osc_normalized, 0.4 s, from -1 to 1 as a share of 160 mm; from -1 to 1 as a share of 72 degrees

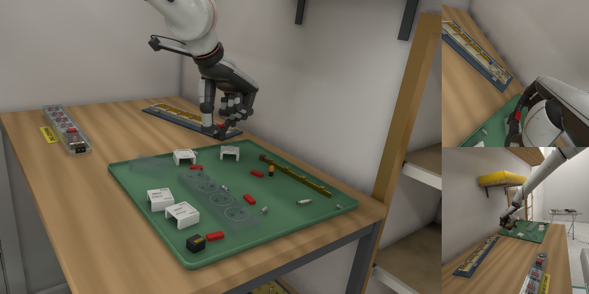R 660 -76 57, -2 -13 -99, 93 36 -7, 9, tips 24 46 154, 25 87 156, 9 64 88, -14 60 80, -31 59 73. Camera 207 -762 365, 51 77 -38, 85 -53 8

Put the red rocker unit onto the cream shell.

[0.054, 0.651, -0.001, -0.031, 0.005, -0.045, 1.00, 0.000, 0.000, 0.000, 0.000, 0.000, 0.000, 0.000, 0.000, 0.000, 0.000, 0.000, 0.000, 0.000, 0.000, 0.000]
